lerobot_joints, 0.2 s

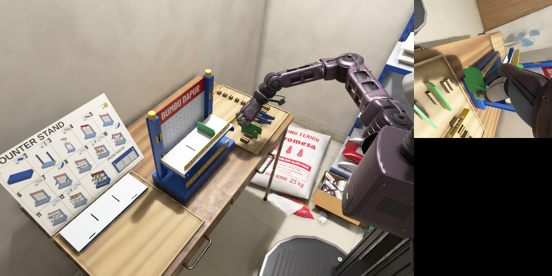R joints 97 68 -110 101 113 -40 -79, 513 -250 117, 46 -9 -89, 4 100 -8, 0, tips 13 34 105, 18 46 106, 3 44 105, -10 41 102, -24 41 92. Torso joints 572. Base. Camera 291 555 873, 30 -63 -72, -90 -44 0
{"j1.pos": 97.2, "j2.pos": 68.2, "j3.pos": -110.0, "j4.pos": 100.7, "j5.pos": 112.5, "j6.pos": -39.7, "j7.pos": -78.6, "grip.pos": 0, "thumb_x.pos": 13.2, "thumb_y.pos": 33.7, "thumb_z.pos": 104.6, "index_x.pos": 17.9, "index_y.pos": 45.9, "index_z.pos": 105.5, "middle_x.pos": 3.0, "middle_y.pos": 43.9, "middle_z.pos": 105.0, "ring_x.pos": -10.1, "ring_y.pos": 41.3, "ring_z.pos": 102.4, "little_x.pos": -23.5, "little_y.pos": 41.4, "little_z.pos": 91.7, "t1.pos": 571.7, "forward.pos": 0.0, "left.pos": 0.0, "turn_left.pos": 0.0}

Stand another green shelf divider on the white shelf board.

{"j1.pos": 104.9, "j2.pos": 65.9, "j3.pos": -109.6, "j4.pos": 102.2, "j5.pos": 110.5, "j6.pos": -44.4, "j7.pos": -71.4, "grip.pos": 0, "thumb_x.pos": 13.7, "thumb_y.pos": 44.9, "thumb_z.pos": 100.8, "index_x.pos": 17.1, "index_y.pos": 39.8, "index_z.pos": 103.3, "middle_x.pos": 3.2, "middle_y.pos": 41.6, "middle_z.pos": 103.9, "ring_x.pos": -9.8, "ring_y.pos": 39.4, "ring_z.pos": 101.6, "little_x.pos": -23.4, "little_y.pos": 42.3, "little_z.pos": 91.7, "t1.pos": 570.5, "forward.pos": 0.0, "left.pos": 0.1, "turn_left.pos": 0.0}
